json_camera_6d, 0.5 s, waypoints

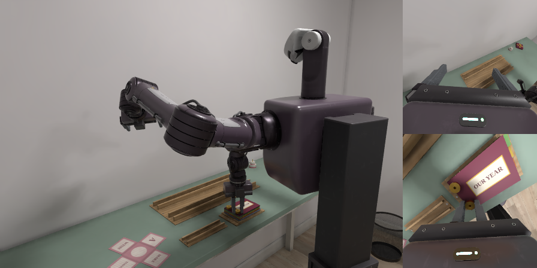R 150 314 1168, 3 97 25, 99 -6 12, 22. L -213 -30 1056, 0 33 94, 99 -12 4, 110. Base. Camera 648, -3 -97 -25
{"right": {"position": [0.150, 0.314, 1.168], "rotation": [-0.128, -0.242, 0.962, 0.991, -0.061, 0.117], "gripper": 0.022}, "left": {"position": [-0.213, -0.030, 1.056], "rotation": [-0.127, -0.935, 0.332, 0.992, -0.121, 0.039], "gripper": 0.110}, "base": [0.000, 0.000, 0.000]}

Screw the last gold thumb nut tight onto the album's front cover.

{"right": {"position": [0.150, 0.315, 1.167], "rotation": [0.817, -0.168, 0.552, 0.576, 0.186, -0.796], "gripper": 0.018}, "left": {"position": [-0.213, -0.030, 1.055], "rotation": [-0.127, -0.935, 0.331, 0.992, -0.121, 0.038], "gripper": 0.110}, "base": [0.000, 0.000, 0.000]}
